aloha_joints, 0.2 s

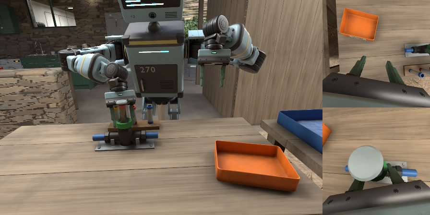R joints 113 27 -96 96 -122 60 55, 620 -57 88, 53 23 -82, 39 -92 0, 58. L joints 99 50 -50 111 -109 103 43, 542 269 220, 38 -5 -92, -14 -99 0, 58. Torso joints 405. Camera 1199 158 380, -92 -11 -36, -11 99 -3
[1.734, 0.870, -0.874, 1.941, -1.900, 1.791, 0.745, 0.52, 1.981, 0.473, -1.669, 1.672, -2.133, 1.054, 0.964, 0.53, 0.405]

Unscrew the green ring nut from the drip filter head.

[1.737, 0.869, -0.872, 1.940, -1.899, 1.793, 0.745, 0.52, 1.988, 0.533, -1.667, 1.633, -1.921, 0.881, 0.531, 0.40, 0.404]
